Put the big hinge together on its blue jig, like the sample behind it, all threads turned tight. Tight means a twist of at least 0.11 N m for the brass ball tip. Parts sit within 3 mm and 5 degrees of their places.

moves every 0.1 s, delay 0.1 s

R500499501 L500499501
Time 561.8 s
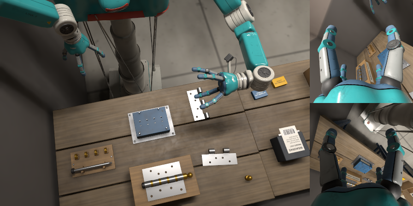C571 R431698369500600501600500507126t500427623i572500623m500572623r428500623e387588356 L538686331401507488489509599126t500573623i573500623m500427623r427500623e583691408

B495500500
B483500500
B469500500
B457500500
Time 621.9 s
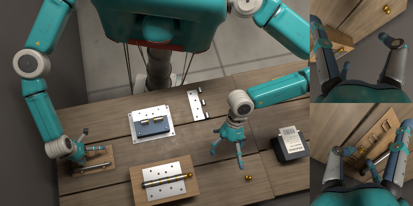C571 R422756285512599503520500402036t500476623i593500611m500525623r406500610e399670346 L567723283496582443596518520098t500556623i594500610m500444623r406500610e633658338

hold
hold
R502506499
R503514497500500499500
R502516499
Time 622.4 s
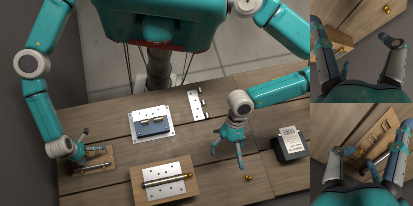C571 R423757284512599502520500402036t500476623i593500611m500525623r406500610e400671346 L567723284496582443596518520098t500556623i594500610m500444623r406500610e633658338

R501512500
R500506501
hold
hold
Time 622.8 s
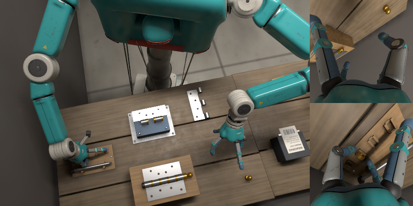C571 R424763284513599503520500402036t500476623i593500611m500525623r406500610e405676346 L567723283496582443596518520098t500556623i594500610m500444623r406500610e633658338

hold
Rt500509500m500492500r498500498
Rt500512500m500489500
Rt500507500m500493500
R500499500t500505498i502500498m500493498r499500499
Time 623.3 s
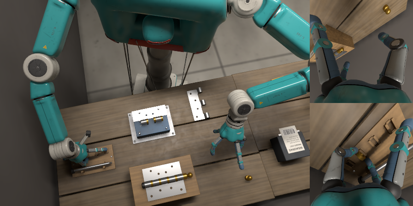C571 R423763284512599503520500402024t500482624i593500611m500520623r406500611e405676346 L567723283496582443596518520098t500556623i594500610m500444623r406500610e633658338

Rt500507496i499500500m500489495r501500501
Rt500509495i497500503m500487493r504500503
Ri496500503r505500504
Rt500509496i496500503m500487494r506500504
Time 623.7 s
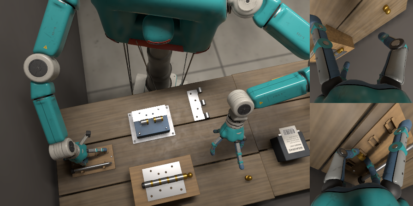C571 R423763284512599503520500402019t500485623i590500614m500517623r408500612e405676346 L567723283496582443596518520098t500556623i594500610m500444623r406500610e633658338

R501493502i496500503r506500504
R503484502i496500503
R511479507i498500502r506500503
R527482515e486482501
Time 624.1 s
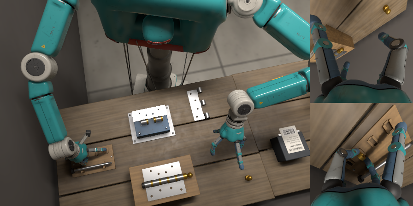C571 R424760284512599503520500402019t500485623i586500617m500517623r415500617e403674346 L567723283496582443596518520098t500556623i594500610m500444623r406500610e633658338

R538485522r505500503e490483499
R544486525r506500503e495486498
R545486526e500488497
R546486526e505491495
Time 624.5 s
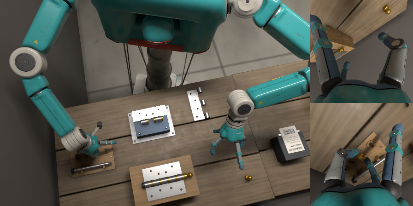C571 R439754292512599503520500402019t500485623i583500619m500517623r421500620e398667346 L567723283496582443596518520098t500556623i594500610m500444623r406500610e633658338

R546487526e509491493
R546487526
R546486526
R545486527
